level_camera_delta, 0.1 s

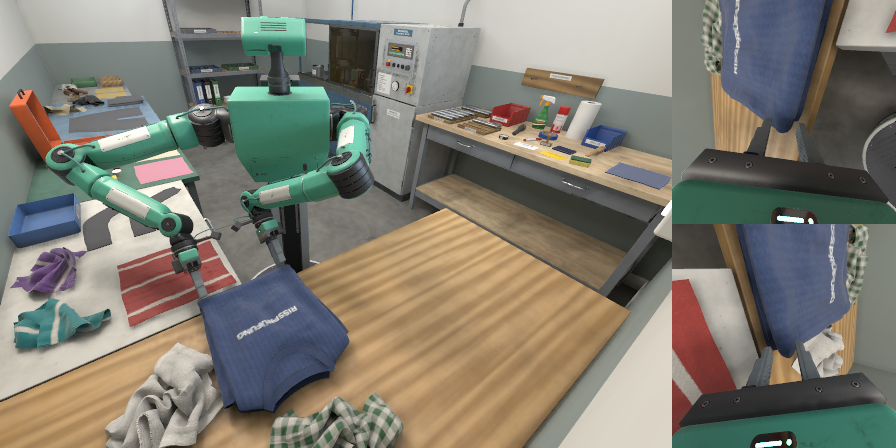R -359 662 586, 41 69 -60, 39 -73 -56, 35. L -163 656 727, 42 69 -59, -39 72 57, 37. Base. Camera 1555, 2 58 82, 100 -3 0

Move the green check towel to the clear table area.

R486479510505500503502 L501471520508500506502 B500500500
